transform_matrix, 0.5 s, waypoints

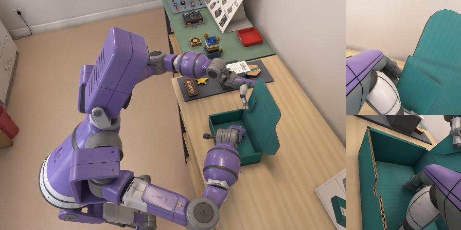R 548 -7 875, 2 2 -100, 61 80 3, 96, tips 15 -12 123, 21 104 125, 4 106 124, -13 107 122. L 673 84 991, 14 -81 -57, -98 -17 0, 60, tips 17 -7 124, 21 -81 125, 4 -81 125, -13 -82 122. Base. Camera 295 -638 1898, 3 64 -77, 98 -16 -10
right matrix: -0.796 0.605 0.020 0.548 0.606 0.795 0.018 -0.007 -0.005 0.026 -1.000 0.875; gripper: 0.096; thumb: 0.015 -0.012 0.123; index: 0.021 0.104 0.125; middle: 0.004 0.106 0.124; ring: -0.013 0.107 0.122
left matrix: 0.100 -0.985 0.143 0.673 -0.563 -0.175 -0.808 0.084 0.821 0.000 -0.571 0.991; gripper: 0.060; thumb: 0.017 -0.007 0.124; index: 0.021 -0.081 0.125; middle: 0.004 -0.081 0.125; ring: -0.013 -0.082 0.122
base: 0.000 0.000 0.000

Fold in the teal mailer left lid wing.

right matrix: -0.796 0.605 -0.003 0.546 0.605 0.796 0.000 -0.008 0.002 -0.002 -1.000 0.865; thumb: 0.015 -0.010 0.123; index: 0.021 0.105 0.125; middle: 0.004 0.105 0.126
left matrix: 0.103 -0.984 0.147 0.675 -0.562 -0.179 -0.808 0.084 0.821 0.001 -0.571 0.990; gripper: 0.041; thumb: 0.017 -0.016 0.124; middle: 0.004 -0.082 0.125
